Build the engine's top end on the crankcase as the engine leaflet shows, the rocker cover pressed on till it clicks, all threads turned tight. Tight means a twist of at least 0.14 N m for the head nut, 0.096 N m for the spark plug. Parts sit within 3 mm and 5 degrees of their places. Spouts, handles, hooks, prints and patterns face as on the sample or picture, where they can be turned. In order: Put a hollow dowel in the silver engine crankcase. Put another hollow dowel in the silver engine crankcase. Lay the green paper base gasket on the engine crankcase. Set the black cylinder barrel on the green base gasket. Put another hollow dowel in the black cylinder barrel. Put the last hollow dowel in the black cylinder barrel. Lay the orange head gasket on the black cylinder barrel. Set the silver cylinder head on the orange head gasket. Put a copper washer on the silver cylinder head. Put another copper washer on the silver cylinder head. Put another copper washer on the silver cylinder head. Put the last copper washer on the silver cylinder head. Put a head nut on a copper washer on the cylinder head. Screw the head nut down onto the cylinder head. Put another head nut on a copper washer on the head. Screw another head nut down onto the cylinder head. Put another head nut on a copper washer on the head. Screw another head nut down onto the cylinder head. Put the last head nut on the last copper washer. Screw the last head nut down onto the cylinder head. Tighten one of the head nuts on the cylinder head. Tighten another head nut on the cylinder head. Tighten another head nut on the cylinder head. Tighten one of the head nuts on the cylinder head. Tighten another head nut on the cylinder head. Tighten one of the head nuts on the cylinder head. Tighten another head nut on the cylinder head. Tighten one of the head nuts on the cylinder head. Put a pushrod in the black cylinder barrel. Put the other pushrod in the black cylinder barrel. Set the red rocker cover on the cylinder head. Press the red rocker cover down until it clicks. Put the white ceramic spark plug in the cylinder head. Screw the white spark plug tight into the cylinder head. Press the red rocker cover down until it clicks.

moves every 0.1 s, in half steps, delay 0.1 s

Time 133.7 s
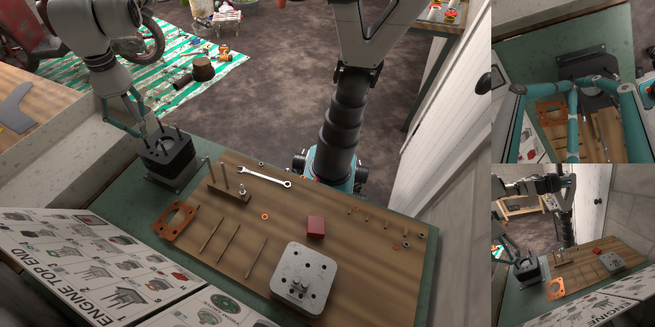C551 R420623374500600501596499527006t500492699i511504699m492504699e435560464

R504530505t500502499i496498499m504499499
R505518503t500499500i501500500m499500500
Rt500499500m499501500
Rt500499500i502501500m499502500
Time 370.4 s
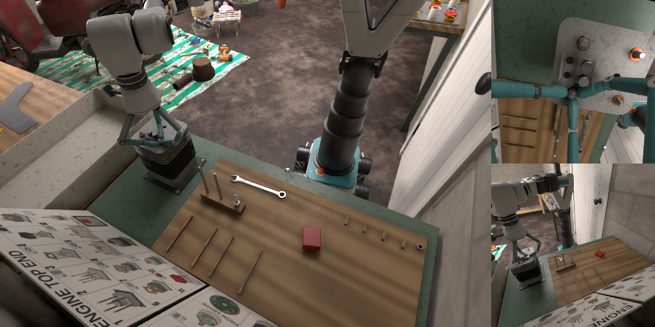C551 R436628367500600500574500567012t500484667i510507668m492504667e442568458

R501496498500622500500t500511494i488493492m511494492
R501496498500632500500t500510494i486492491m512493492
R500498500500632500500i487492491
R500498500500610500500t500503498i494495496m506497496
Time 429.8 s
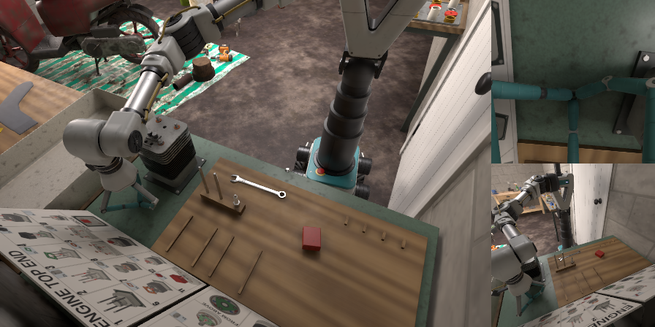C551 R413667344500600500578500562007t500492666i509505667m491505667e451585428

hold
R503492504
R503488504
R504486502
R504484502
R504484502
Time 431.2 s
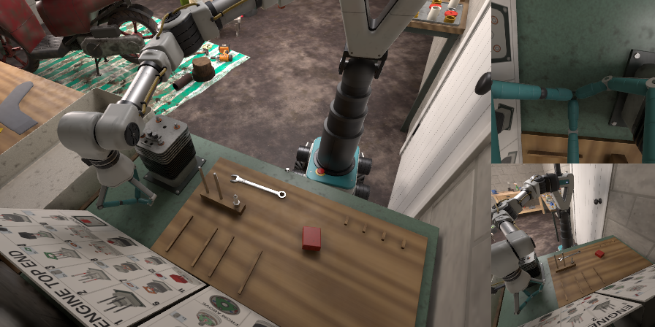C551 R413662344500600500578500562007t500492666i509505667m491505667e450583429

hold
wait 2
R504488502
R504476502
R504456502
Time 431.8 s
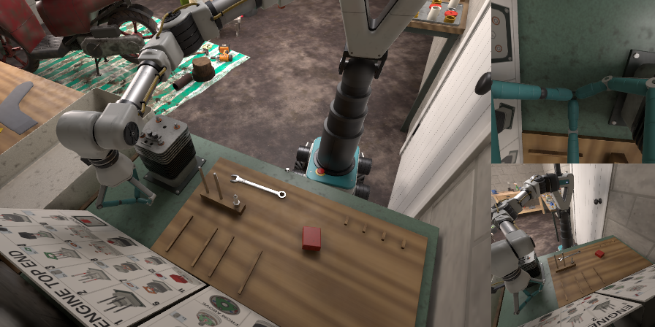C551 R413661344500600500578500562007t500492666i509505667m491505667e450583429

R504438502
R504420505
R504408509
R507402517
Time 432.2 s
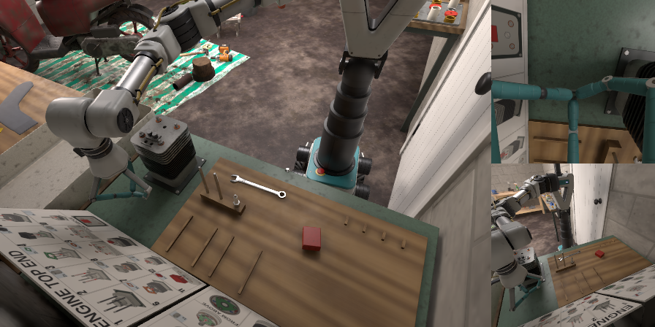C551 R413652344500600500578500562007t500492666i509505667m491505667e449580430

R511400526e485462524
R515404537
R518410548500498500500i497498498m503497498
R522416557
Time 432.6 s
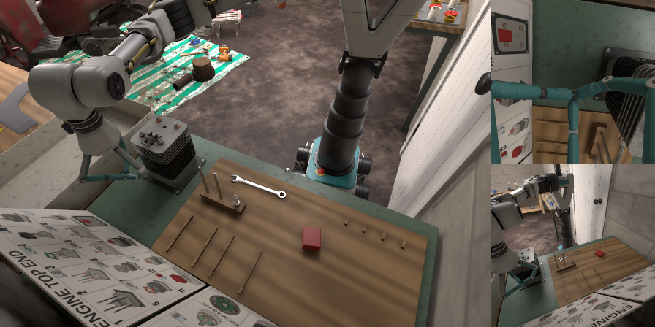C551 R414636348500600500578500562007t500492666i509505667m491505667e447574434

R527424566
R528428571502498501500
R530434577
R531440579503496499500
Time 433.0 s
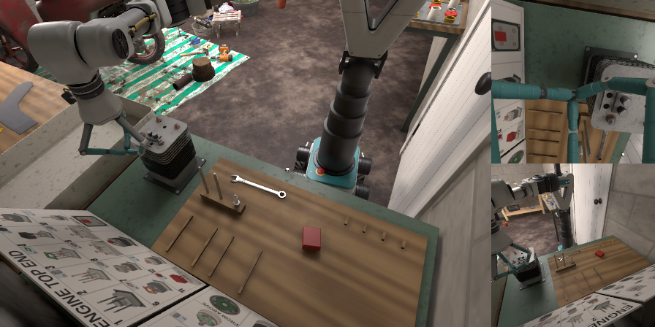C551 R418624359499600500578501563007t500492667i509505667m491505667e443570445

R532448582
R533456587
R534462590
R535468593501498498500
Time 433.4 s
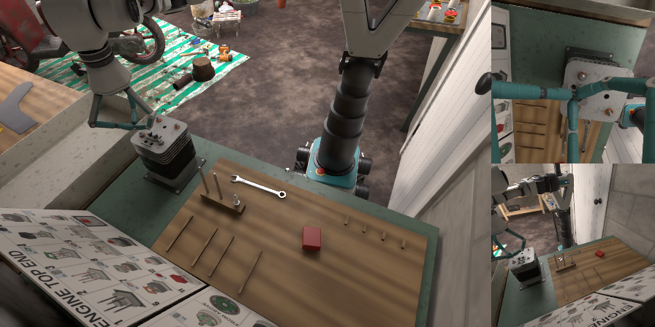C551 R422616372499600500577500564007t500492667i509505667m491505667e441566458

R535476593
R531496579
R524514562502498501500
R515528540
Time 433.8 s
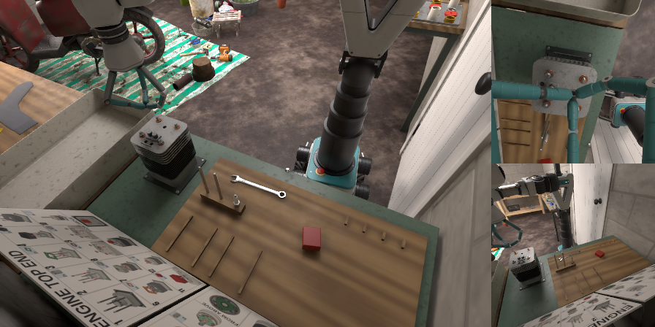C551 R427614386499600500576500565007t500492667i509505667m491505667e442562473

R509528521
R504518509
hold
hold
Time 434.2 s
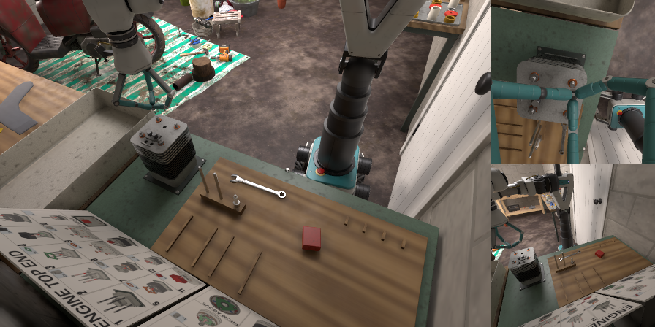C551 R429618390499600501576500565007t500492667i509505667m491505667e442561479

R504498500
Ri498498499
hold
R502500501
R502506501
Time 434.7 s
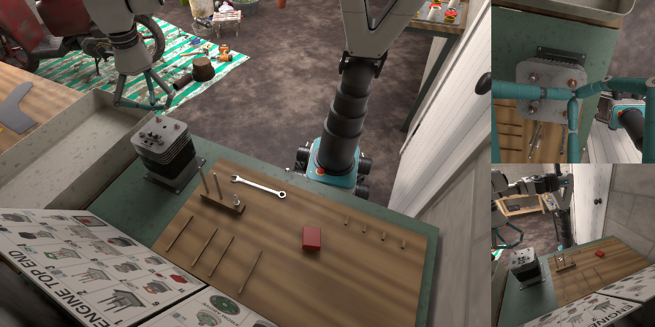C551 R429618389499600501576500565007t500492667i509505667m491505667e442561479

R502514501
R502524501
R504528502497500501500
R503524504
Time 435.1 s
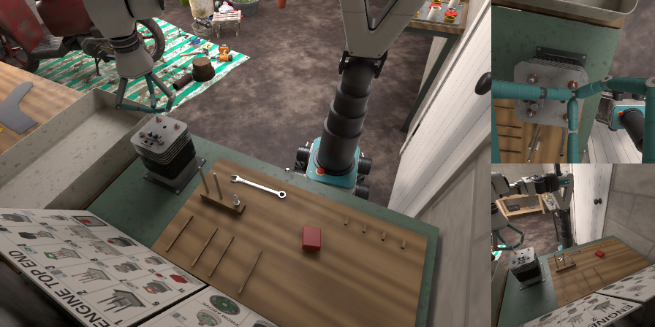C551 R429621389499600501576500565007t500492667i510505667m491505667e442561479

R502516501
R502510501
R503506499
hold
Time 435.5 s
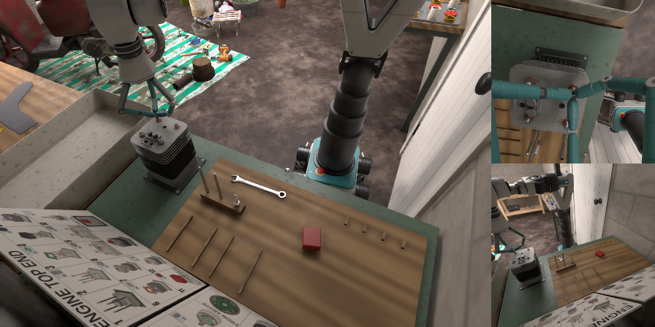C551 R428625389499600500576501565007t500492667i510505667m491505667e443561480

R504500502
hold
R504500502
hold
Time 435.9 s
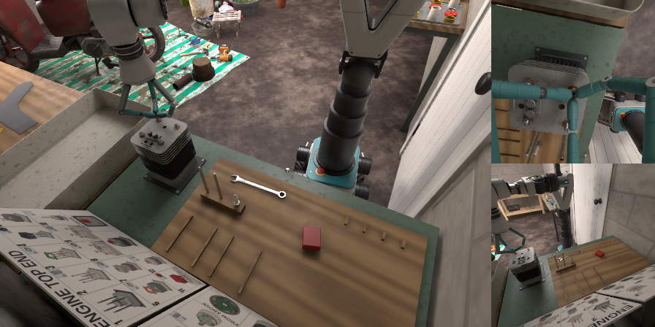C551 R428625389499600500576501565007t500492667i510505667m491505667e443561480

hold
R504500502
hold
R502502501499500497500
R502502501t500501499i499499499m501499499
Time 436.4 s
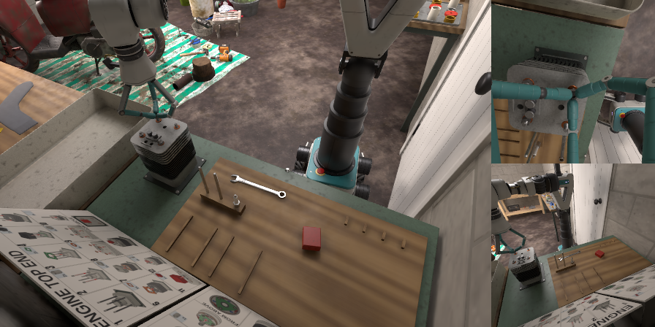C551 R428626389499600500576501565007t500492667i510505667m491504667e443561480

R502502501t500500501i499500500m500500501
Rt500499500i501501500m499501500
Rt500498500i502501500m498501500
Rt500497499i503502500m498501499
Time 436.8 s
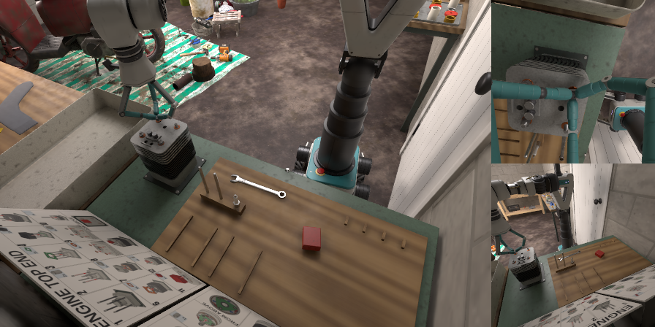C551 R428626389500600500576500566007t500491667i509505667m490505667e443561480

Rt500495500i503502500m497502500
hold
Rt500497501
hold
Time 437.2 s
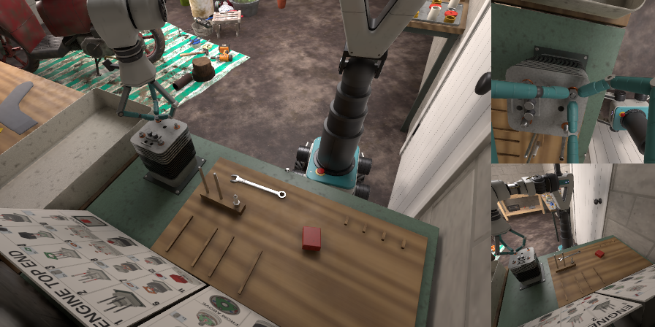C551 R428627389500600500576500565016t500486667i513507667m487507667e443561481

R504500502
R504504502t500499500
R504506502m500501500
R503506499
hold
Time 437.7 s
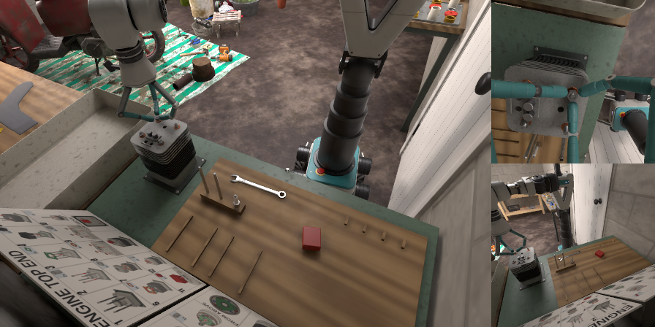C551 R428627389500600500576500565018t500485667i513507667m487507667e443561481

hold
R504498502
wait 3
Rt500502500i498499500m502499500
Rt500505500i496498500m504497500
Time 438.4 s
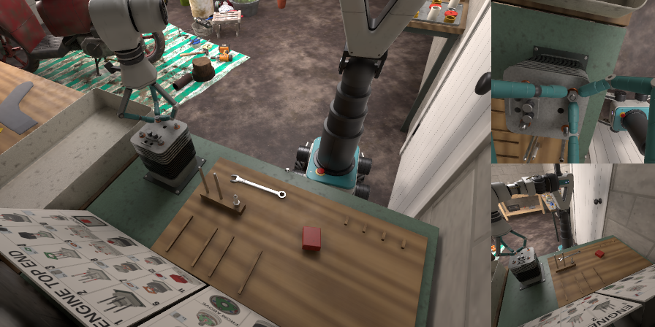C551 R429628389500600500576500565018t500484667i513507667m487508667e443562481

hold
Rt500505500i496498500m504497500
Rt500502498i498499498m502499498
Rt500506495i493496495m507496495
Rt500510493i488493492m512493492
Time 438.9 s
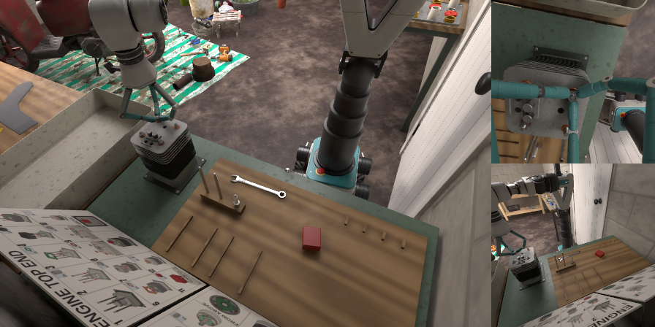C551 R429628389500600500576500565010t500488667i510505667m490506667e443562481

hold
R504496502500508500500
R504496502500544500500
R504496502500588500500
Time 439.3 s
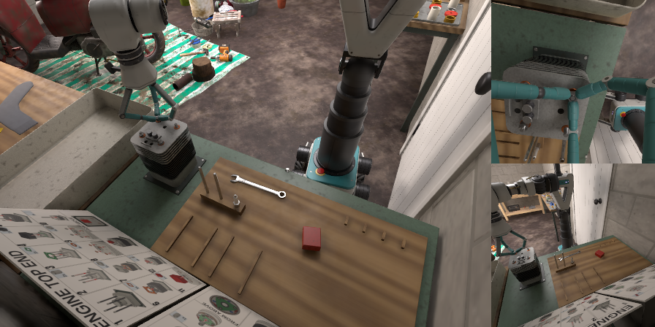C551 R429628389500600500577500564008t500489666i509505666m491505666e443562481

R504496502500622500500
R504496502500638500500
R504496502500642500500
R504496502500644500500
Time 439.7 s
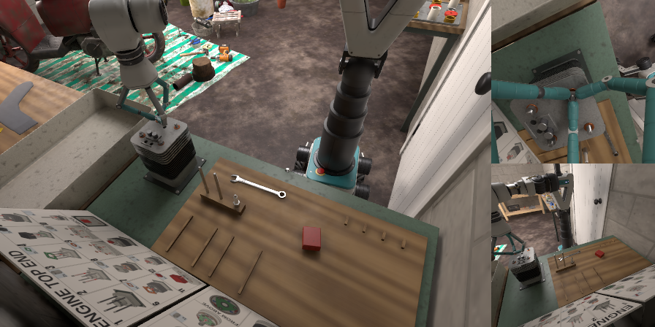C551 R429628389500600500600500504008t500489666i509505666m491505666e443562481

R504496502500644500500
R504496502500644500500
R503496504500644500500
R503496504500644500500
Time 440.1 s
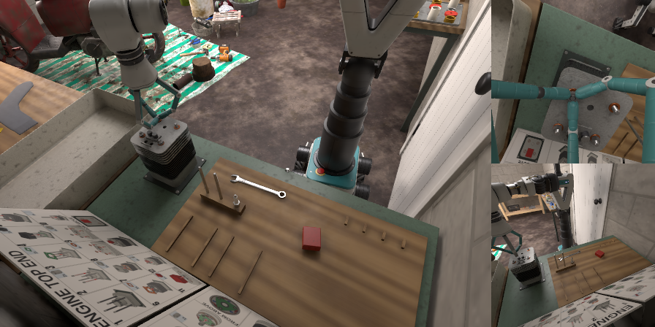C551 R429628389500600500572500431008t500489666i509505666m491505666e443562481

R503496504500646500500
R504496502500646500500
R504496502500646500500
R504496502500644500500
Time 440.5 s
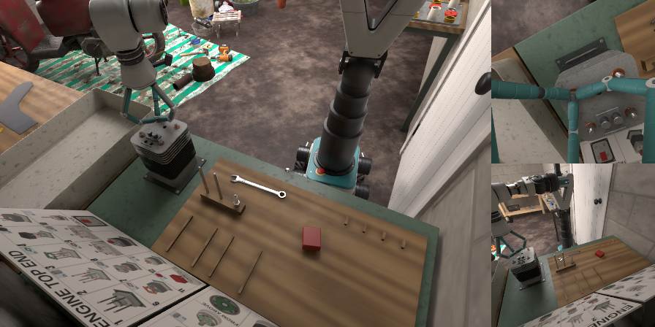C551 R428628389500600500500500400008t500490666i509505666m491506667e443562481

R504496502500644500500e497494501
R504496502500644500500
R504496502500646500500
R504496502500646500500
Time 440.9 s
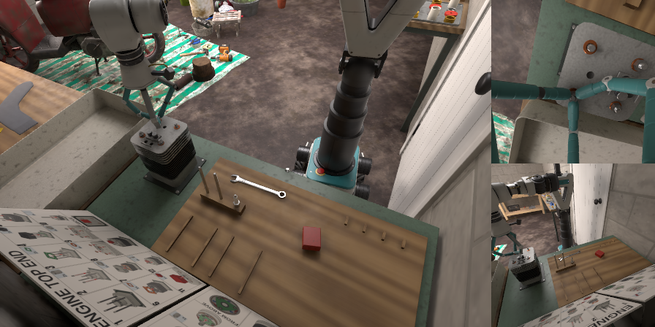C551 R428628389500600500428500431008t500490666i509505667m491506667e443562480

R504496502500644500500
R504496502498644499500
R504496502498644499500
R504494502500646500500t500508496m512493492
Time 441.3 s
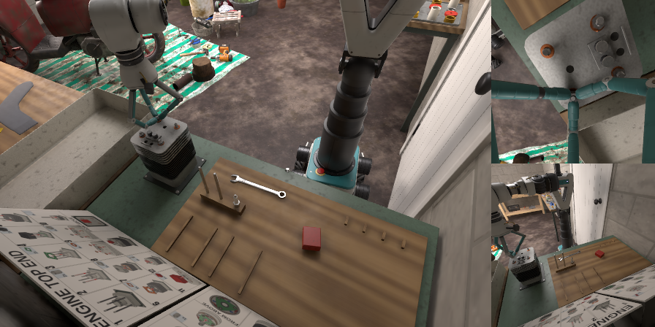C551 R428628389500600500400500505008t500490666i509505667m491506667e443562480

R504494502500646500500
R504494502500638500500
R504494502499600502500
Rt500506497i491495494m509495494
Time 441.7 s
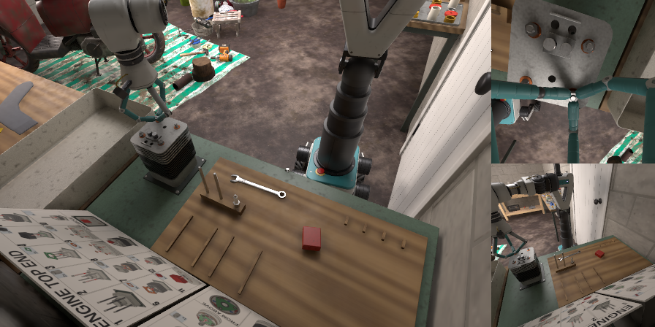C551 R428628389500600500433500574008t500490666i509505667m491506667e443562480

Rt500502499i497498498m503498498
R504494502500504500500t500499500i500501500m499500500
Ri501501500m499501500
R504496502500490500500t500498499i501501500m498501500
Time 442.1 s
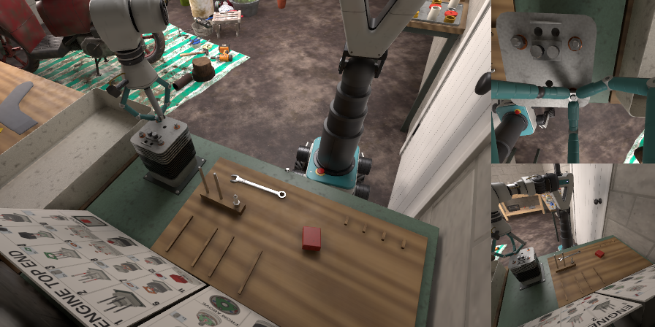C551 R428628389500600500445500584011t500488667i510506667m490506667e443562481

R504498502500452500500i502501500m498501500
R504498502500408500500t500498500
R502498501500374500500t500499500
R502496501500360500500t500499501m499501500
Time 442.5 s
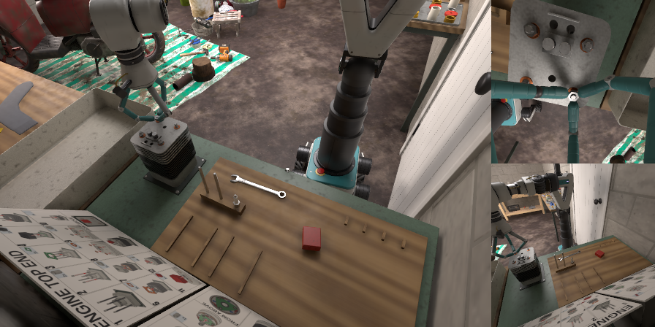C551 R429628390500600500423500563015t500486666i512507667m488507667e443562481

R502498501500354500500m499501500
R504498502499352502500
R504498502499352502500m499500500
R504496502500352500500i501501500
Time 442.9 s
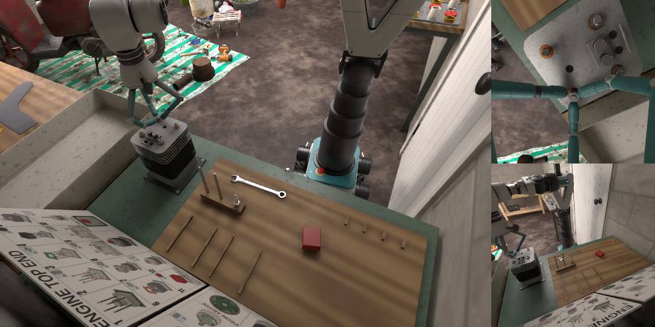C551 R429628389500600500401500488017t500485667i513507667m487508667e443562481

R502496501500352500500t500499500
R503496499500352500500
R502498501500352500500
R504496502499352502500
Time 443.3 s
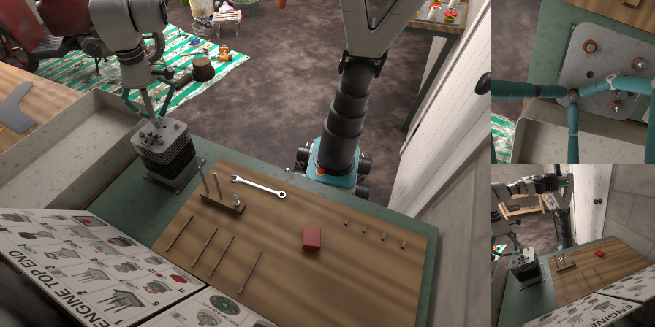C551 R428628389500600500442500419018t500485667i513508667m487508667e443562481

R504496502499350502500e497496501
R502496501499350502500
R503496499502352501500
R502498501502352501500
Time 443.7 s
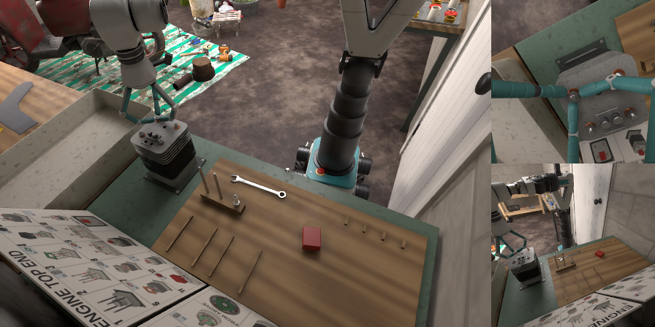C551 R428628389500600499521499402018t500484667i513508667m487508667e443562481

R504498502502352501500
R504498502499352502500
R504496502499352502500
R504496502500352500500
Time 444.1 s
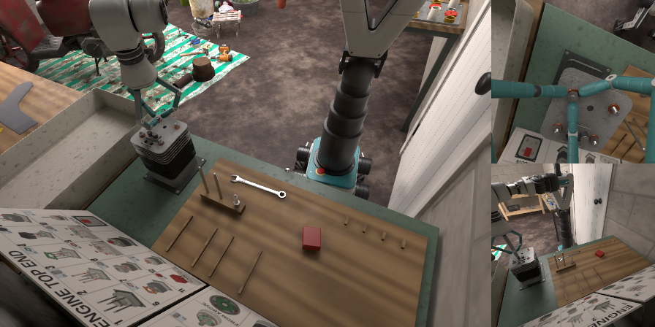C551 R428628389500600500586500449018t500484667i513508667m487507667e443562481

R502496501500350500500
R503498499500350500500
R502498501499352502500
R504498502499352502500
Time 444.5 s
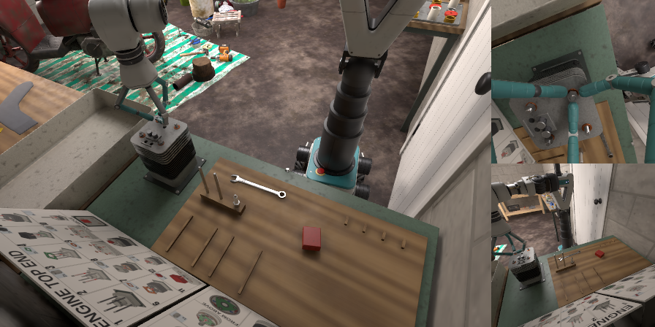C551 R428628389500600500595500530018t500484667i513508667m487508667e443562481

R504496502499352502500
R504496502499358502500e497494501
R504496502500398500500
R502496501500442500500
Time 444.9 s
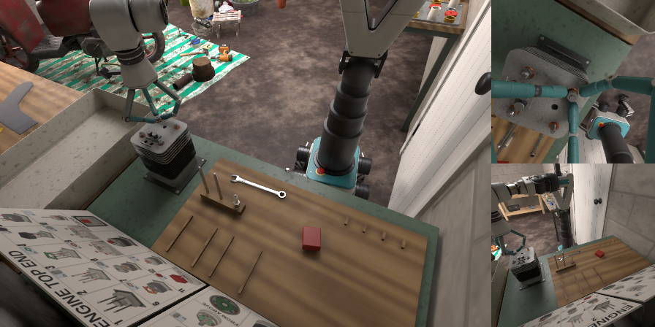C551 R429628389500600500545500589018t500484667i513508667m487508667e443562481

hold
hold
hold
hold
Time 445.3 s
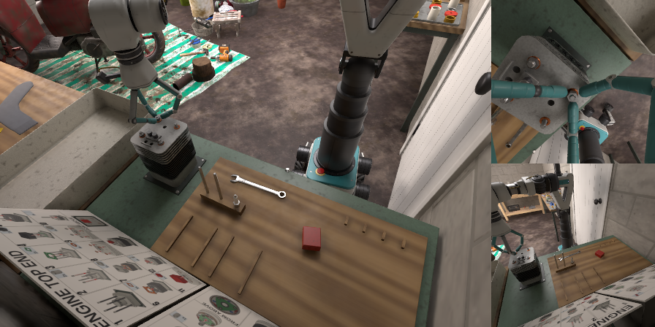C551 R428628389500600500529500596018t500484667i513508667m487508667e443561481

R504498500t500504500i496497500m504498500
hold
Rt500504500i496498500
R504498502t500500501i499500500m500499500
Rt500504498i495497497m505497497
Rt500508495i490494494m509494494
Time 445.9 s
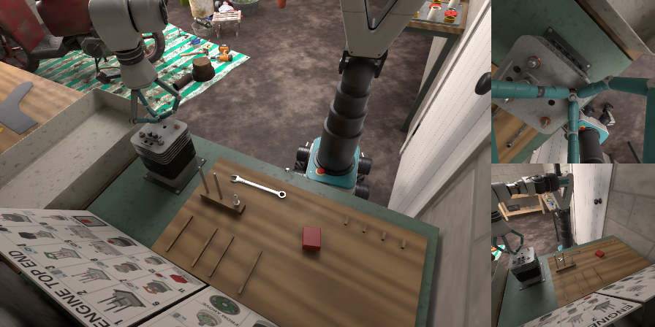C551 R429628389500600500530500596012t500488668i510506668m490506667e443561481

Rt500511493i488493492m512493493
hold
R504498502500524500500t500509494
R504498502500568500500t500508496i488494492
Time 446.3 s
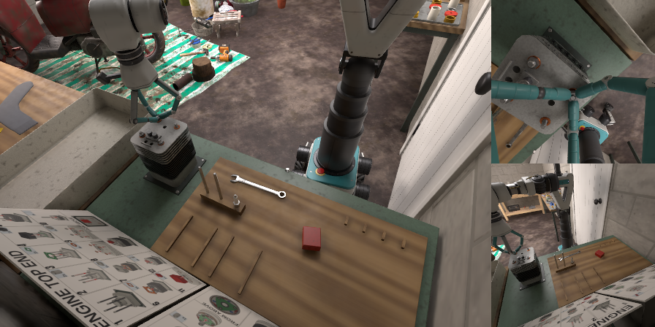C551 R429628389500600500530500595007t500492664i510505667m492506667e443561481

R504500502500610500500t500505498i487494492m511493492
R504498502500636500500
R504498502500646500500
R502498501500648500500
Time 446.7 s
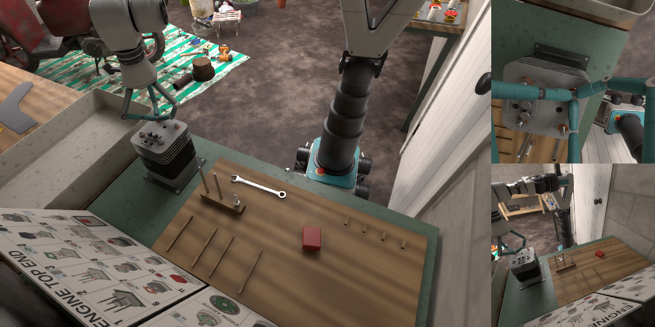C551 R429628389500600499577500563007t500491664i510505667m491505667e443561481

R502498501500648500500
R502498501500648500500
R503498504500650500500
R503498504500650500500
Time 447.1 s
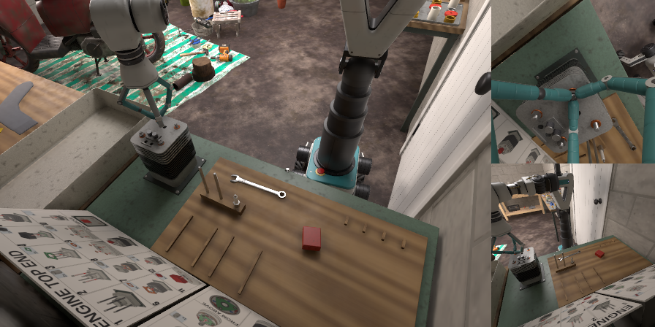C551 R429628389500600500599500486007t500491664i509505667m491505667e443562481

R503498504501650498500t500504499i487495491
R503498504499650497500
R503498504498650499500
R503498504500648500500
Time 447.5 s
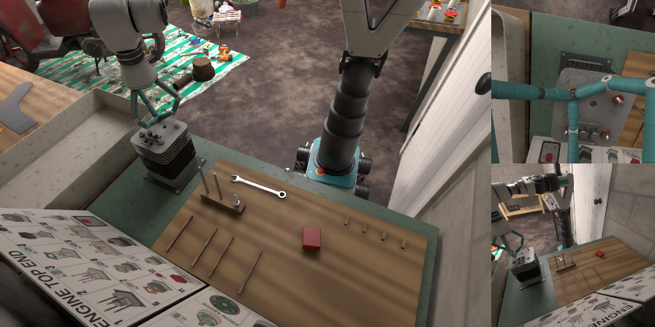C551 R428628389500600500556500417007t500491664i509505667m491505667e443562480

R503498504500648500500t500504500m512493491
R503498504500648500500
R503498504498650499500
R504498502498650499500
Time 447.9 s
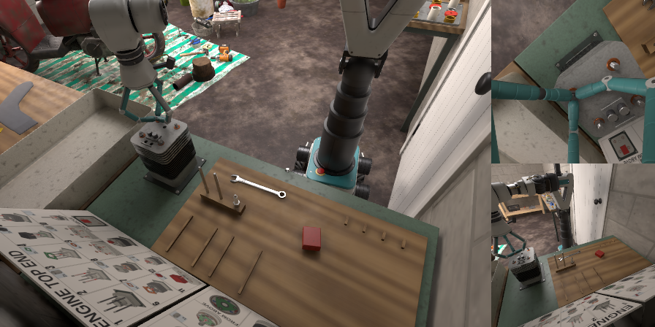C551 R428628389500600500477500403007t500492664i509505667m491506667e443562480

R504498502498650499500e500492504
R504500502500650500500t500503500i486495491m513492491
R504500502500650500500
R505500503500648500500
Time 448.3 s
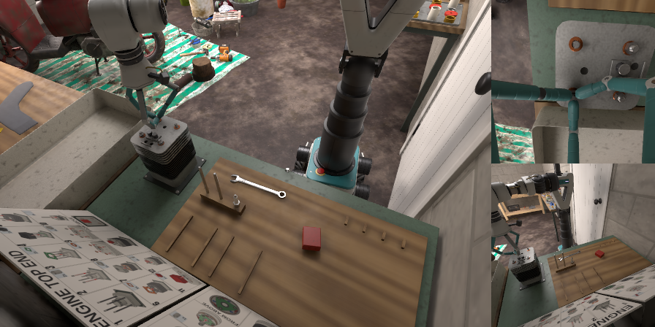C551 R428628389500600500412500452007t500492665i509505667m491506667e443562480

R504500502500648500500
R504500502500648500500
R504500502500650500500
R504500502500650500500
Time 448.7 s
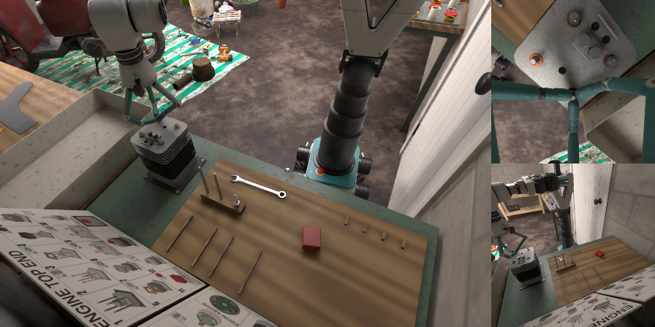C551 R428628389500600500405500533007t500492665i509505667m491506667e443562480

R504500502500624500500
R504500502499580502500
Rt500501500i492498495m507496495
R504500502499510502500t500501500i499500500m501500500
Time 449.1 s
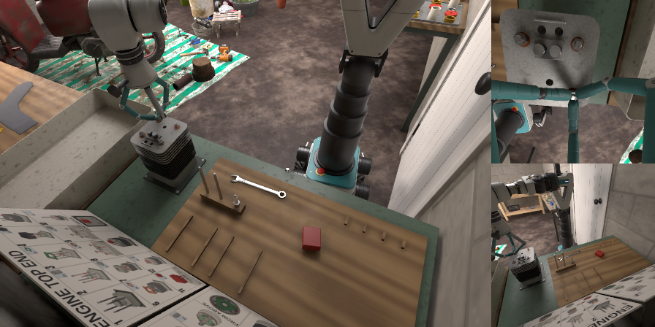C551 R428628389500600500443500582007t500491665i509505667m491505667e443562481

R504500502500474500500t500499500i501500500m499501500
R504500502500428500500t500498500i502501500m498501500
R504500502502388501500t500497500i502501500m498501500
R504500500502364501500t500497500i502501500m498501500
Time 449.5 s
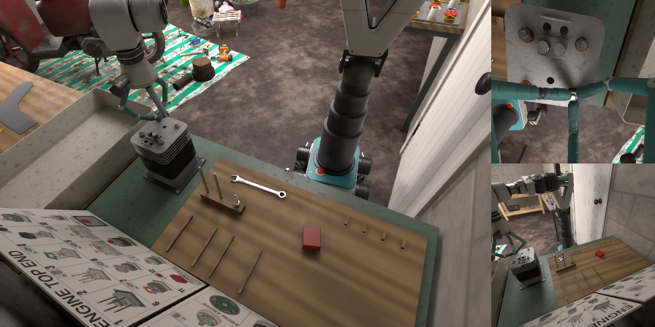C551 R428628389500600499429500571010t500490664i511506667m490506667e443562481

R504498500499354502500t500497500i502501500
R502498501500352500500t500498500
R502496501499352502500t500500501
R502496501500352500500t500500501m499501500
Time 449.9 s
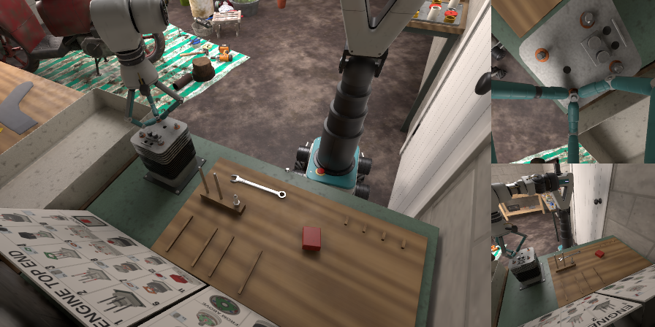C551 R429628389500600500400500498015t500487665i513507667m488507667e443562481

R502496501500352500500t500499502i500500501
R504496502500352500500m499500501
R504498502499352502500i501500501m499500501
R504496502499352502500t500499501
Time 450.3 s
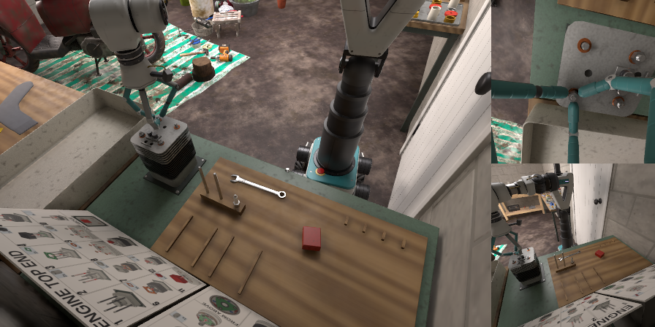C551 R429628389500600500434500425017t500486667i513508668m487508667e443562481

R502496501499352502500
R502496501502350501500
R503498499502350501500e496498498
R504498500502350501500
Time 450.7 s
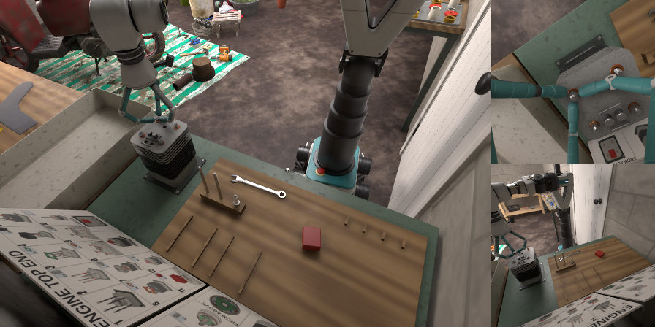C551 R428628389500600500511500401018t500485667i513508668m487508668e443562481

R502496501499352502500
R504496502500352500500
R504498502500352500500
R504498502500352500500
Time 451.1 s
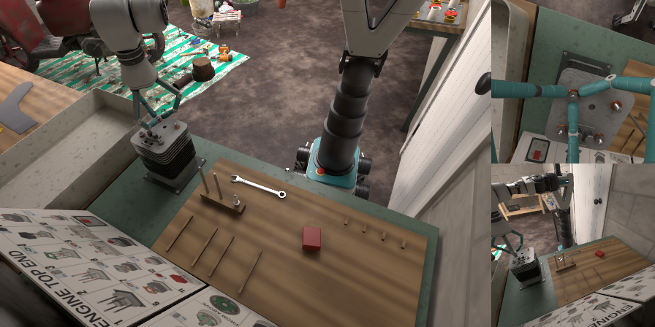C551 R428628389500600500581500441018t500485667i513508668m487507668e443562481

R504498502499352502500
R502496501499352502500
R502496501499352502500
R503496499500350500500
